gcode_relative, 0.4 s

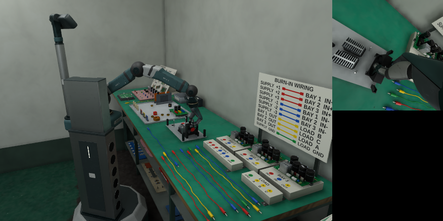R 115 -600 900, -23 43 -87, 33 -81 -49, 0, tips 58 51 113, 20 49 120, 6 35 74. Base. Camera -1328 -917 1527, 90 30 -33, 31 -95 -3

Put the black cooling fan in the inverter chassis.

G91 G1 X6.9 Y0.7 Z-19.7 A-0.1 B0.1 C0.6 S0.0
M100 (thumb) 0.1 -1.8 1.0
